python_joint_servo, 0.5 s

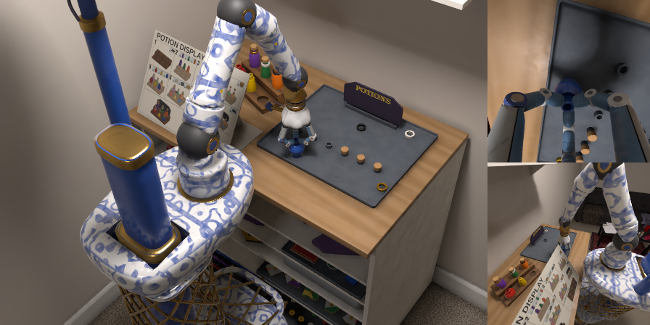R joints -1 27 -12 130 13 24 -4, 404 -60 61, 1 0 -100, 95 -31 1, 14, tips 0 -16 132, 12 7 132, -13 7 132. Torso joints 587. Base. Camera -722 -920 1409, 50 49 -71, 64 -76 -7
arm.servo_j([-0.018, 0.470, -0.213, 2.262, 0.231, 0.422, -0.072])
arm.gripper.move(0.014)
arm.move_thumb(0.000, -0.016, 0.132)
arm.move_index(0.012, 0.007, 0.132)
arm.move_middle(-0.013, 0.007, 0.132)
torso.move(0.587)
base.move(0.000, 0.000, 0.000)

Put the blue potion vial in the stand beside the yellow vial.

arm.servo_j([-0.134, 0.453, -0.235, 2.211, 0.212, 0.492, 0.047])
arm.gripper.move(0.001)
arm.move_thumb(0.000, -0.011, 0.129)
arm.move_index(0.005, 0.003, 0.128)
arm.move_middle(-0.007, 0.003, 0.128)
